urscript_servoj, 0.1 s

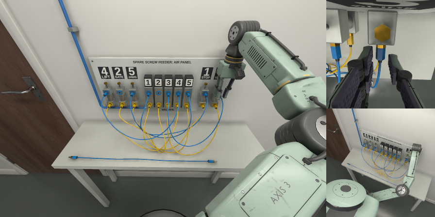R joints 66 111 -75 70 105 -109 8, 733 -270 259, 3 0 -100, 2 -100 0, 23. Torso joints 594. Base. Head 0 38. Camera 242 0 557, 79 0 -61, 0 -100 0
servoj([1.1542, 1.9309, -1.3021, 1.2229, 1.8290, -1.9062, 0.1438])
rq_move(205)
set_torso([0.594])
set_base([0.000, 0.000, 0.0000])
set_head([-0.0001, 0.6613])

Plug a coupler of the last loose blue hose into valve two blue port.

servoj([1.1612, 1.9302, -1.2958, 1.2262, 1.8366, -1.9089, 0.1533])
rq_move(206)
